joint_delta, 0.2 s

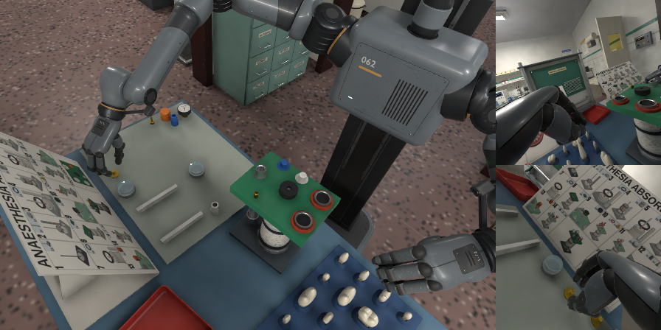R joints 79 89 -102 88 106 -24 -1, 633 -478 44, 4 1 -100, 98 18 4, 26, tips 17 25 123, 25 68 124, 6 68 125, -13 40 67. L joints 11 43 7 135 66 -68 22, 529 177 235, 23 -53 -82, -84 32 -44, 0, tips 16 -38 123, 24 -49 124, 6 -50 124, -13 -51 121. Torso joints 609. Base. Camera 849 101 723, -53 -35 -77, -62 78 7

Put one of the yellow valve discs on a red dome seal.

R484488499491498517500501t500499500i500501500m500501500r500500499 Lt500497499i500497500m500500499r499499500 B500500500
